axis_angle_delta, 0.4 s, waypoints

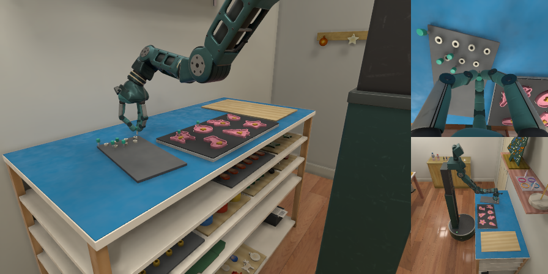R 590 30 848, 0 0 -100, -45 -89 0, 7, tips 0 -13 151, 10 6 152, -10 6 152. Base. Camera -139 509 1115, 61 -71 -34, -76 -65 -1

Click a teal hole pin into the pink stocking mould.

position: -4.1 -3.5 2.1; rotation: -0.01 0.15 -0.99 1.3; gripper: 0.0; thumb: 0.0 0.7 -0.3; index: -0.9 -0.5 -0.5; middle: 0.9 -0.5 -0.5
base: 0.0 0.0 0.0
